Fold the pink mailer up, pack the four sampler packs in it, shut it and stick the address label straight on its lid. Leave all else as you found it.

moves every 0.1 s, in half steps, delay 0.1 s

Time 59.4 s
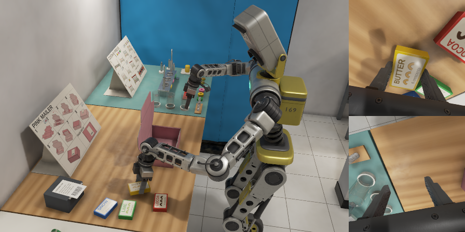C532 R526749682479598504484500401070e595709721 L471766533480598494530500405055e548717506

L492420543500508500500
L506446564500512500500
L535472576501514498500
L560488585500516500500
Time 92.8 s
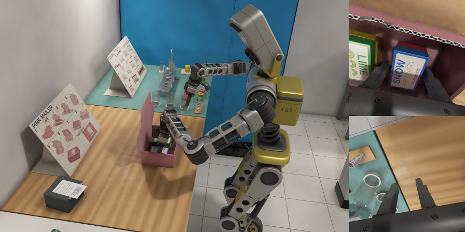C532 R527749686479598505480500402036e598709722 L491769597479598503486500401070e530714529

R479486485496480507500 L500462500
R466474474495464513500 L498434495502504501500
R454462463493452519500 L495414484503512504500e488460471
R445456458491444522500 L489414461509530509500
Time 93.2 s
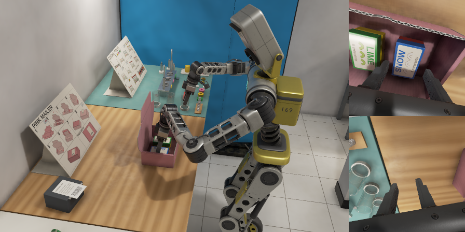C532 R521745682472596497500497400036e596708722 L490758596478598504484501401070e528712528

R444454456491440522500 L482422439513550514500
R445452454491440522500 L479430422517562520500
R446452452491440522500 L480436416519566521500
R448452453491440522500 L481438414519568521500
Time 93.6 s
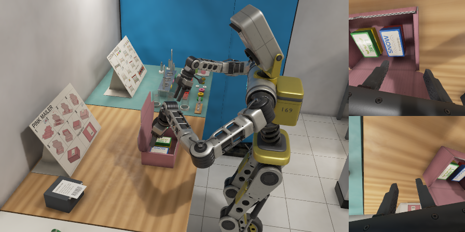C532 R509735672463589475544493411036e590708720 L487742582472593524448506415070e533702509

R447454455491438522500 L478436415520570523500
R445460458490438520500 L477440417518570522500
R440470463492438516500 L475444425517570520500
R434486471495438511500 L463462454513572514500
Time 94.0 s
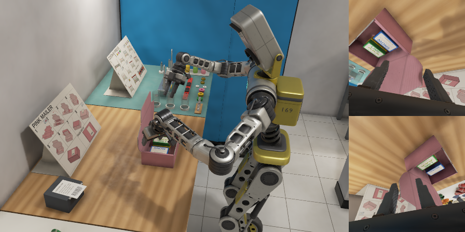C532 R497725662467581451580497440036e579708714 L482728564477583550412504453070e547694490

R430502478496438507500 L448484487509572509500
R438516480498448504500 L444508518504566505500
R452526480501460503500 L449522535501556503500
R472526484502476501500 L468526536499536502500
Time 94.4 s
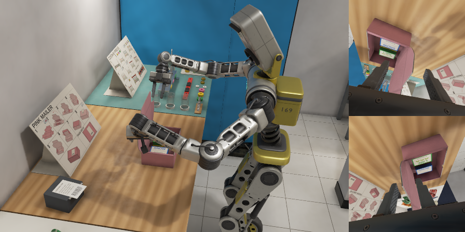C532 R483726657488578439598499479036e561704701 L471726562501579562400500501070e538695498

R488522487502490501500 L488524528499516502500
R496512494 L498516513497506501500
R499504497 L500506504
L499500502500500500500
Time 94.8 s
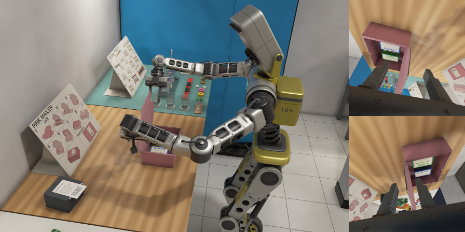C532 R481730654492579439599500487036e555702695 L468730567509579561401500514070e531697509

hold
hold
hold
R499506497500500500494 L500506504500500500460
R499512493 L502514510
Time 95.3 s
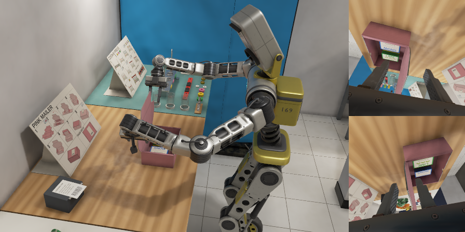C532 R481730654492579439599500487036e556702695 L468730567509579561401500514068e531697509

R500520487500502500500 L503520517
R502524483 L503524520e497504505
R501520485500502500500 L503522517
R501514489 L503516513500502500500
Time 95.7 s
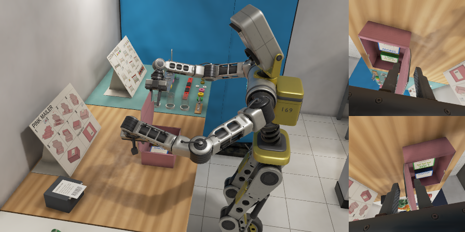C532 R481734651491579439599500486030e556704694 L469734570509579561401500514030e531698510

R499508493 L501508507
hold
R500500500
hold
R500500500500502500470 L500500500500498500470
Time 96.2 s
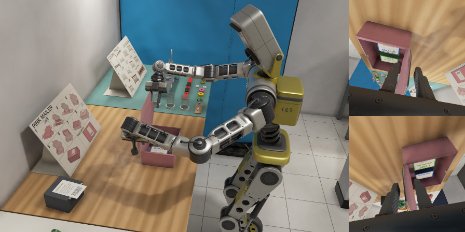C532 R481736650491579439599500485030e556705693 L469736572509579561401500515030e530699511

R502500501500506500500 L503500499500494500500
R506500501500512500500 L507500499500486500500
R513500497500526500500 L514500498500472500500
R518500496500542500500 L519500498500460500500
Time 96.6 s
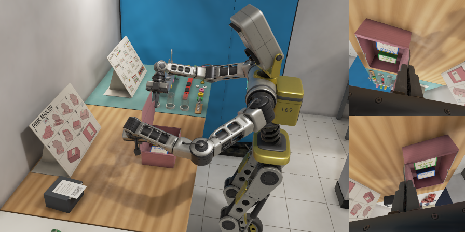C532 R482736650486579440598500478002e558706695 L470736572504579561400500507002e532699509

R525502490499556502500 L526502502499446502500
R530502486499564502500 L531502505501436503500
R530502481498568504500 L534502508501432503500
R525502477499568502500 L532502512501432503500
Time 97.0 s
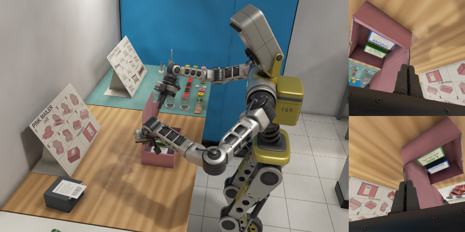C532 R487736648461578452579502439002e569714703 L476736572477578558406498465002e542699496

R523502473499568502500 L531504518504432502500e522516489
R519504472496570503500 L528504523504430502500e510548512
R515504470496570503500 L523504525505430503500
R510504467496568503500 L519504528505432503500
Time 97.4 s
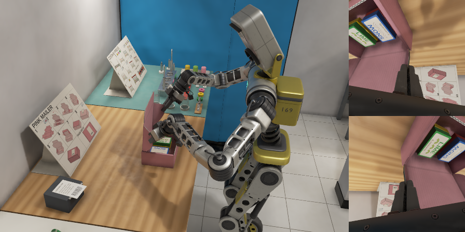C532 R492736642439576478538503407002e574720702 L482736576448576539437497422002e548703493

R507504468495564504500 L515504528507436504500
R506504471496556507500 L511506526506442505500
R507506477496546512500 L511508522506454510500
R508510479496536516500 L512510515506464514500
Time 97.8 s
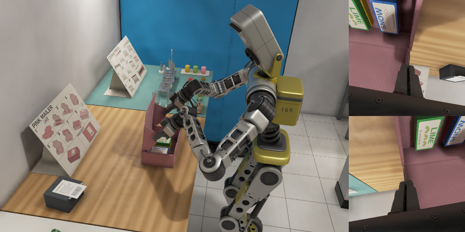C532 R494737636431572506492501400002e569727688 L485737581432572514478499402002e543714505

R513514484498524521500 L516514508508476520500
R518518491502512528500e528522503 L519518503506488528500
R522524496504504536500e540522518 L522524500506496537500
R522530496506500541500e550524521 L523530498506498541500
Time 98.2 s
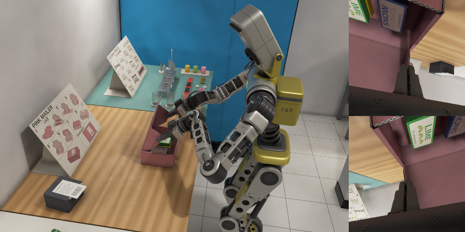C532 R497740633420558518477497403002e572732683 L489740583419558507493503400002e545722510

R521534497507500544500e552524517 L522534496505500543500
R519536498509498545500 L519536494504502545500
R518534500511494539500 L516534495501506541500
R513528502513492531500 L510528494496508534500e522504489
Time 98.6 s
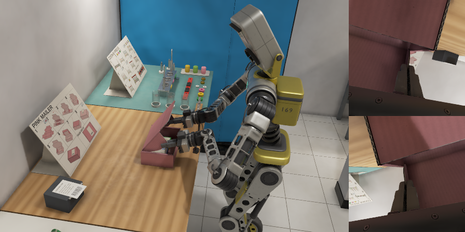C532 R502748633406527519479495402002e583737687 L494748582404527510491505401002e556728506

R507520504511492522500 L507518495494508524500
R505510503508492511500 L502510496495506513500
R504504502504496505500 L501504498495504504500
hold
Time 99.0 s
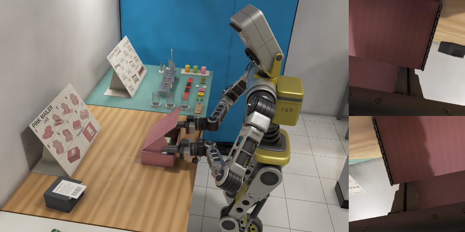C532 R503751634402513515485500401002e588738691 L495751581402512515485500401002e560728503

hold
L500500500500500500500
R500500500
hold
R500500500500498500540
R500500500500498500540
R500500500500500500540
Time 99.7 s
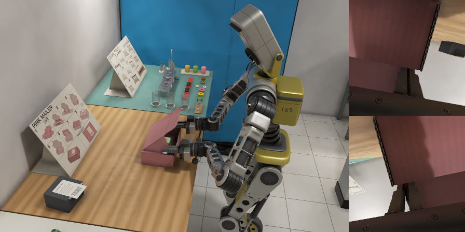C532 R503751633402513514486500401025e588738691 L495752581402512515485500401002e560728503

R499498502500502500528
hold
R500500500
R508500497
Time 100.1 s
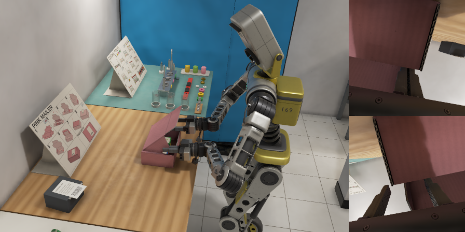C532 R503751634402513515485500401068e588738691 L495751581402512515485500401002e560728503

R524498497
R542490501505498494500
R552482508509494482500e514488530
R545472523517492466500e509478540
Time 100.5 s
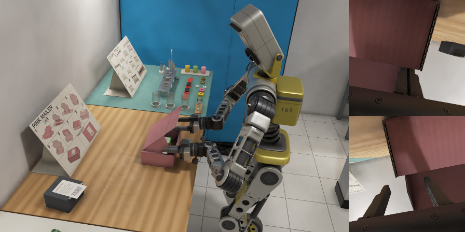C532 R510750634402516514487503401068e590738692 L495751581402512515485500401002e560728503

R523460543526490448500
R506450550532484438500
R490440542535474439500
R480432535539466446500
